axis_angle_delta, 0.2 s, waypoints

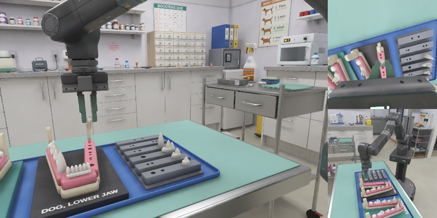R 727 -149 128, 0 0 -100, -89 -45 1, 16. Base. Camera 422 377 269, 18 -96 -21, -98 -18 -2

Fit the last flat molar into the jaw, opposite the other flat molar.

position: 0.5 0.4 -2.4; rotation: 0.02 -0.12 0.99 3.1; gripper: 0.0
base: 0.0 0.0 0.0
